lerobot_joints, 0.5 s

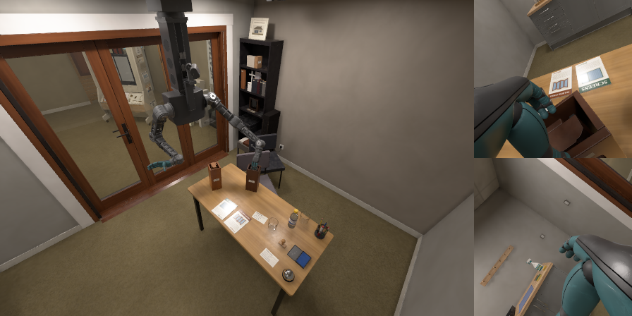R joints -36 10 -5 113 97 101 14, 234 -472 427, 57 -82 2, -82 -57 1, 96, tips 15 -31 111, 21 124 112, 4 124 113, -13 125 109. L joints 43 25 -30 43 74 -64 -74, 640 288 304, 0 0 -100, -47 88 0, 62, tips 15 -8 124, 21 -85 125, 4 -85 125, -13 -86 122. Torso joints 754. Base. Camera 1547 -738 1465, -59 52 -62, 66 75 1
{"right_j1.pos": -35.7, "right_j2.pos": 10.2, "right_j3.pos": -5.3, "right_j4.pos": 113.0, "right_j5.pos": 96.7, "right_j6.pos": 101.3, "right_j7.pos": 14.0, "right_grip.pos": 100, "right_thumb_x.pos": 15.2, "right_thumb_y.pos": -31.0, "right_thumb_z.pos": 111.5, "right_index_x.pos": 20.9, "right_index_y.pos": 124.0, "right_index_z.pos": 112.1, "right_middle_x.pos": 4.1, "right_middle_y.pos": 124.2, "right_middle_z.pos": 113.2, "right_ring_x.pos": -12.8, "right_ring_y.pos": 125.1, "right_ring_z.pos": 109.3, "left_j1.pos": 42.6, "left_j2.pos": 24.5, "left_j3.pos": -30.1, "left_j4.pos": 42.5, "left_j5.pos": 74.0, "left_j6.pos": -63.9, "left_j7.pos": -73.8, "left_grip.pos": 65, "left_thumb_x.pos": 14.8, "left_thumb_y.pos": -8.2, "left_thumb_z.pos": 124.0, "left_index_x.pos": 21.0, "left_index_y.pos": -85.5, "left_index_z.pos": 125.2, "left_middle_x.pos": 3.9, "left_middle_y.pos": -85.4, "left_middle_z.pos": 125.4, "left_ring_x.pos": -12.6, "left_ring_y.pos": -85.9, "left_ring_z.pos": 121.8, "t1.pos": 753.8, "forward.pos": 0.0, "left.pos": 0.0, "turn_left.pos": 0.0}

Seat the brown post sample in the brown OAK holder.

{"right_j1.pos": -35.7, "right_j2.pos": 10.2, "right_j3.pos": -5.3, "right_j4.pos": 113.0, "right_j5.pos": 96.7, "right_j6.pos": 101.3, "right_j7.pos": 14.0, "right_grip.pos": 100, "right_thumb_x.pos": 15.2, "right_thumb_y.pos": -30.9, "right_thumb_z.pos": 111.5, "right_index_x.pos": 21.1, "right_index_y.pos": 123.8, "right_index_z.pos": 111.8, "right_middle_x.pos": 3.9, "right_middle_y.pos": 124.6, "right_middle_z.pos": 113.0, "right_ring_x.pos": -12.5, "right_ring_y.pos": 125.6, "right_ring_z.pos": 109.1, "left_j1.pos": 38.3, "left_j2.pos": 34.9, "left_j3.pos": -30.6, "left_j4.pos": 67.2, "left_j5.pos": 75.0, "left_j6.pos": -70.0, "left_j7.pos": -57.5, "left_grip.pos": 65, "left_thumb_x.pos": 14.9, "left_thumb_y.pos": -8.3, "left_thumb_z.pos": 124.0, "left_index_x.pos": 21.1, "left_index_y.pos": -85.3, "left_index_z.pos": 125.2, "left_middle_x.pos": 3.9, "left_middle_y.pos": -85.2, "left_middle_z.pos": 125.4, "left_ring_x.pos": -12.6, "left_ring_y.pos": -85.2, "left_ring_z.pos": 121.8, "t1.pos": 753.6, "forward.pos": 0.0, "left.pos": 0.0, "turn_left.pos": 0.0}
